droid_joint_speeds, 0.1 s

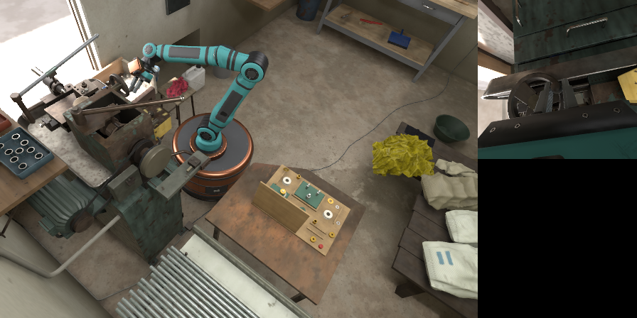R joints 70 -25 130 52 65 -88, 344 -314 959, 76 0 -65, 1 100 0, 19. Base. Camera 1039 720 2077, -52 -25 -82, -58 80 13

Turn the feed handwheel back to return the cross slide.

[0.12, 0.17, -0.42, -0.07, 0.25, 0.13, 0.86, 0.000, 0.000, 0.00]
